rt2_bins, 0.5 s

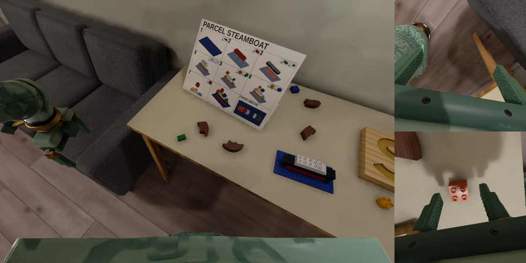R 122 -685 49, -1 0 -100, -79 62 1, 58. L 396 374 113, 1 1 -100, 100 1 1, 110. Base. Head 0 56. Camera 138 0 579, 56 0 -83, 0 -100 0

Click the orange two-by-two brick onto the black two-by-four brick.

0 133 128 106 128 129 114 122 128 128 128 128 128 128 0 128 128 128 128 128
